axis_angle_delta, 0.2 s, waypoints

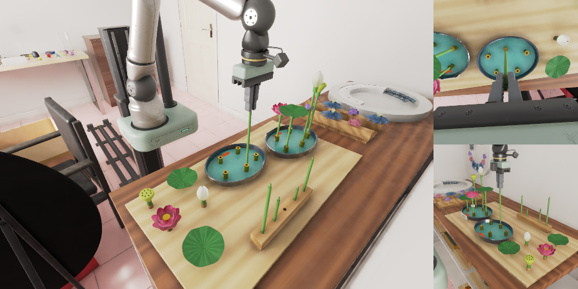R 505 142 273, -2 0 -100, 0 -100 0, 7. Camera 894 -285 532, -65 50 -56, 62 78 -3

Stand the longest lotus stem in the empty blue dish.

position: -0.1 0.0 -0.8; rotation: 0.67 -0.70 0.25 0.1; gripper: 0.0
